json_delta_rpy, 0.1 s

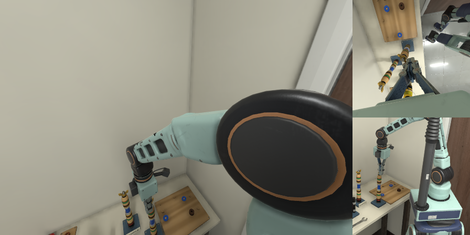R 285 335 276, 1 0 -100, -67 -74 0, 0. Base. Camera 10 156 801, 90 21 -38, 22 -97 0

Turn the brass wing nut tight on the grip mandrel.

{"arm": {"position": {"x": 5.2, "y": 9.8, "z": -0.5}}}
